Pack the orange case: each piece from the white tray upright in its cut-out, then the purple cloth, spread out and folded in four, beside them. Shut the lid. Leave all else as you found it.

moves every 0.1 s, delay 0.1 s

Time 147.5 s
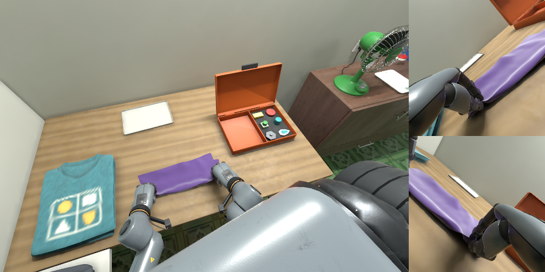C554 R513683329483594530456465583000t517531623i523547623m506548625r487549621e566610223 L448681312495594533514534407000t516460625i524446625m506448626r487452621e448620188

R503498490t499482501i503531501m500527500
R504496488i502516499m500515499r499510499
R504487487t500495500m500506499r499508499
R504478489500499499500
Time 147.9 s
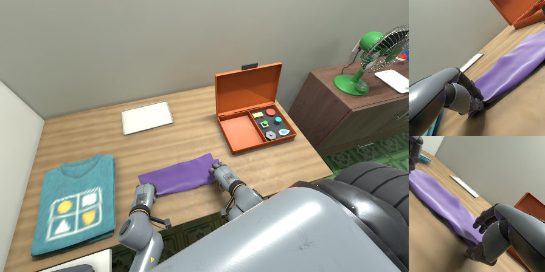C554 R514682326483594530456465583044t517516623i526578626m506577625r485574622e566608220 L448681312495594533514534407000t516460625i524446625m506448626r487452621e448620188

R502479497499494498500
R498485505499489497500
R496492511498485496500
R494497515497483496500
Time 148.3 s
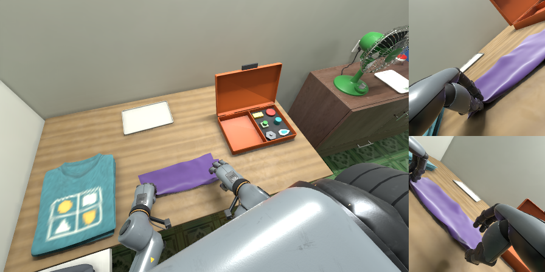C554 R515673324484594528448467579050t517513623i527580625m506580625r484580621e578604223 L448681312495594533514534407000t516460625i524446625m506448626r487452621e449621188

R493499518498483496500
R493500518498483495500
R493500517498483495500
R493499517498483496500
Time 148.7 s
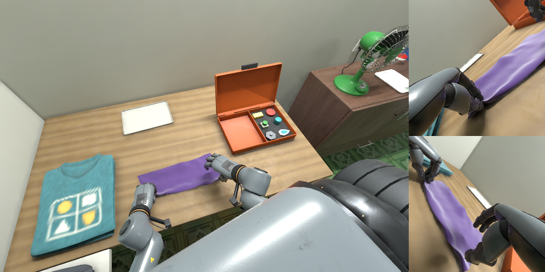C554 R511673330484596521428474564050t517513623i527580625m506580625r484580621e598602250 L448681312495594533514534407000t516460625i524446625m506448626r487452621e448620188

R492499517498483496500
R492499518498483496500
R492499518497483496500
R492499517497483495500
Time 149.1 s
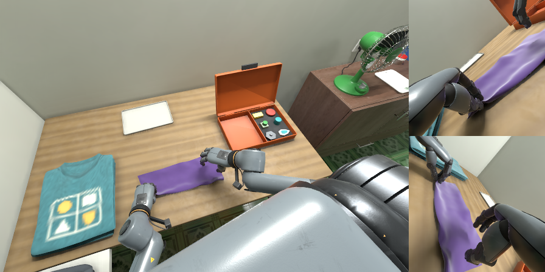C554 R508673337486598514412481544050t517513623i527580625m506580625r484580621e604592280 L448681312495594533514534407000t516460625i524446625m506448626r487452621e448620188

R491499517498483495500
R491499517498483496500
R492499515498485497500
R493499512498487497500
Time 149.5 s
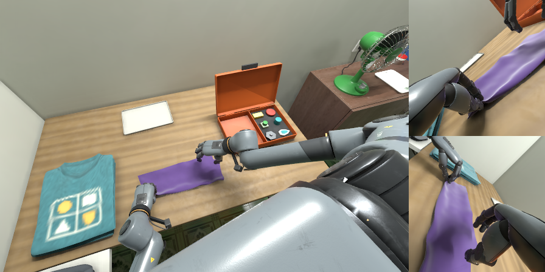C554 R504673344490599507403489520050t517513623i527580625m506580625r484580621e598577308 L448681312495594533514534407000t516460625i524446625m506448626r487452621e448620188

R493499510499488497500
R493499510499489497500
R494499509498489497500e458465535
R495499510499489497500e453465532
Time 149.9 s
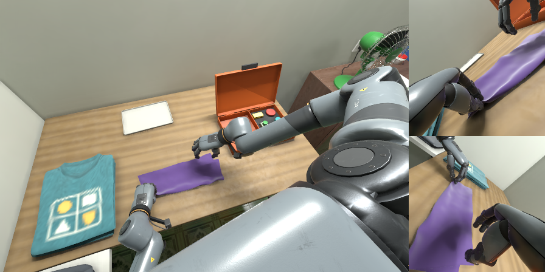C554 R502673349493600504400493503050t517513623i527580625m506580625r484580621e585563325 L448681312495594533514534407000t516460625i524446625m506448626r487452621e448620188

R495499513499488496500e447470528
R494499515498485495500e443477523
R496498513498487495500
hold
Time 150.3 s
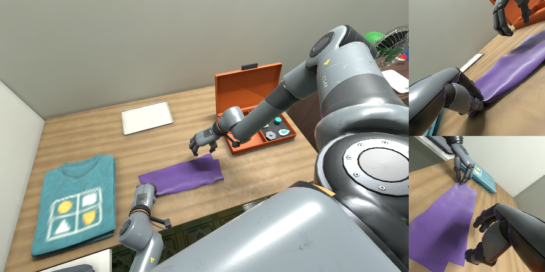C554 R500673354497600501401497485050t517513623i527580625m506580625r484580621e564550337 L448681312495594533514534407000t516460625i524446625m506448626r487452621e448621188

R500500500500499499500
L501500499
hold
hold
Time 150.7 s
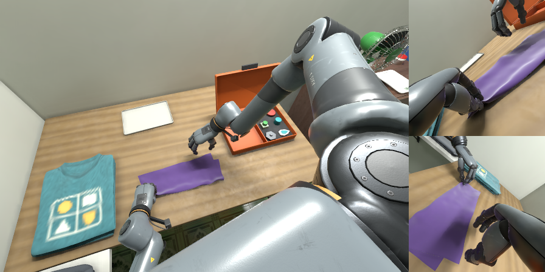C554 R499673356500600500402500480050t517513623i527580625m506580625r484580621e558549338 L448681312495594533514534407000t516460625i524446625m506448626r487452621e448620188

R500501500t500502500i500499500m500499500r500499500
R501503500t500507500i499494500m500493500r501494500
R503506500t500512500i499488500m500488500r501488500
R504508500t500512500i499488500m500487500r501488500e504510499
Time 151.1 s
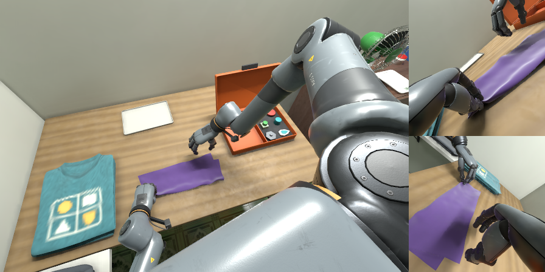C554 R500674356500600500402500480046t517516623i526578625m506578625r485578621e559549338 L448681312495594533514534407000t516460624i524446625m506448626r487452621e449620188

R504509501t500510500i499491500r501489500e506511498
R505510501t500505500i499494499m500494499e505510498
R505511501t500503500i500496500e504511498
R505511500t500503500m500498500e504512498
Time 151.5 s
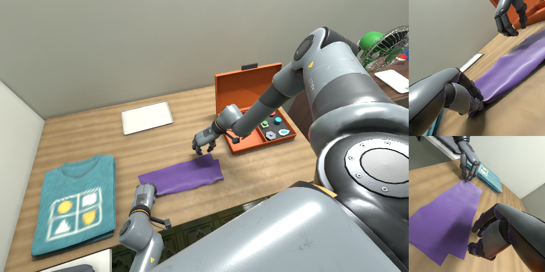C554 R501677356500600500402500480020t517528624i525565625m506564625r486564621e560553338 L448681312495594533514534407000t516460625i524446625m506448626r487452621e448620188

R504509501t500502500i500498500m500499500e503509498
R504508501t500507498i500495498m500497499e501508499
R503507501t500501500i500500499m500499500e503507498
R501504500i500501500m500501500e502506499
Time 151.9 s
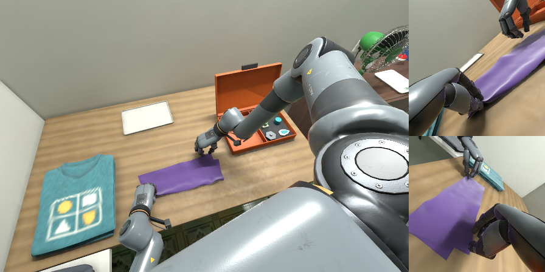C554 R504682356500600500402500480013t517532623i525561624m506562624r486563621e561557337 L448681312495594533514534407000t516460625i524446625m506448626r487452621e448620188

R501501500e502501499
Ri500501501m500501500
hold
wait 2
R500501500
